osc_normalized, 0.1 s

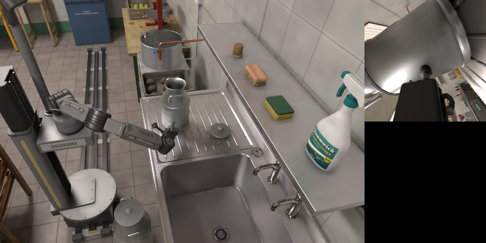R 635 -139 974, 37 92 -10, -28 1 -96, 0. Camera 429 -1205 1992, 17 71 -68, 98 -22 2

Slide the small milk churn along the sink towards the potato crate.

[0.033, 0.067, 0.000, 0.000, 0.000, 0.000, 1.00]
